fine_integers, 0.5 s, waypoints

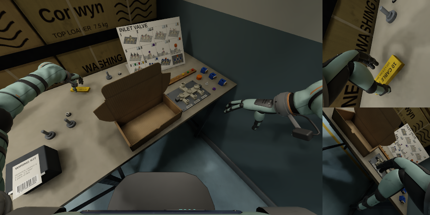R 327 -279 1052, 0 -1 -100, 71 71 0, 81, tips 12 -10 103, 18 90 104, 4 89 105. L 636 501 916, 1 25 -97, -100 5 0, 55, tips 13 -5 105, 18 -73 106, 3 -74 105. Base. Head 0 49. Camera 111 0 1410, 60 0 -80, 0 -100 0
32730,-27936,105170,12005,28962,-94,8060,1249,-1046,10289,1823,8959,10390,380,8941,10524,63604,50078,91641,-20346,21411,2587,5550,1281,-532,10471,1758,-7314,10561,315,-7369,10549,0,0,0,2,8522

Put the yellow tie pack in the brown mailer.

32653,-27962,105175,12002,28963,-86,8060,1254,-1060,10285,1819,8963,10387,374,8959,10522,63737,50028,89286,-20317,21394,2497,5289,1281,-732,10471,1737,-7106,10558,315,-7069,10549,-7,1,2,2,8524
